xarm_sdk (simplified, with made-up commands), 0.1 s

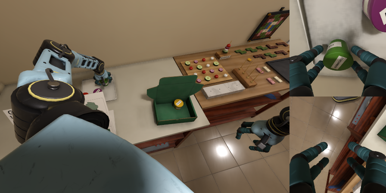R 497 -180 208, -1 0 -100, 14 99 0, 39, tips 18 -27 131, 19 28 132, -19 28 131, -19 -27 131. L 366 673 43, 13 26 -96, -89 46 0, 54, tips 18 34 131, 19 -36 131, -19 -36 131, -19 36 131. Base. Head 41 56. Camera 108 49 741, 42 37 -83, 66 -75 0
right.set_servo_cartesian([497.3, -180.5, 207.5, -179.7, -0.6, 171.7])
right.set_gripper_position(298)
right.move_thumb(18.5, -27.5, 131.4)
right.move_index(18.6, 27.9, 131.6)
right.move_middle(-18.6, 27.7, 131.2)
right.move_ring(-18.6, -27.4, 130.6)
left.set_servo_cartesian([366.0, 673.2, 42.9, 179.9, 16.8, -117.3])
left.set_gripper_position(411)
left.move_thumb(18.3, 34.0, 130.8)
left.move_index(18.6, -36.2, 131.1)
left.move_middle(-18.6, -36.2, 131.1)
left.move_ring(-18.6, 36.1, 131.0)
base.move(0.0, 0.0, 0.0)
head.move(41.3, 56.1)

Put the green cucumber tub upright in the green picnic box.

right.set_servo_cartesian([497.0, -180.6, 207.6, -179.8, -0.6, 171.7])
right.set_gripper_position(299)
right.move_thumb(18.5, -27.4, 131.4)
right.move_index(18.6, 28.0, 131.6)
right.move_middle(-18.6, 27.8, 131.1)
right.move_ring(-18.6, -28.4, 130.2)
left.set_servo_cartesian([365.4, 673.0, 39.2, 180.0, 17.1, -117.3])
left.set_gripper_position(343)
left.move_thumb(18.3, 29.0, 130.8)
left.move_index(18.6, -31.2, 131.1)
left.move_middle(-18.6, -31.2, 131.1)
left.move_ring(-18.6, 31.1, 131.0)
base.move(0.0, 0.1, 0.0)
